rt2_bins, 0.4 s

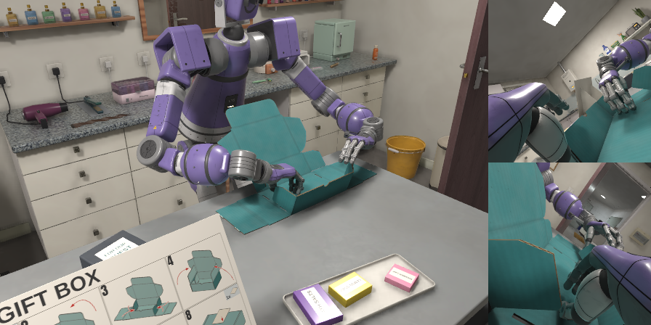R 440 -69 861, 2 34 -94, 2 94 34, 20, tips 16 33 123, 21 67 125, 4 68 125, -13 68 122. L 498 121 911, 29 -68 -67, -25 62 -74, 96, tips 15 12 123, 21 -106 124, 4 -106 126, -13 -107 122. Base. Camera 1214 -752 1467, -74 51 -44, 58 82 -3

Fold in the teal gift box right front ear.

0 128 128 128 128 128 128 140 128 124 128 128 128 128 128 128 128 128 128 128 110 81 134 127 127 80 0 129 127 128 128 128 128 128 128 128 128 128 128 128 128 128
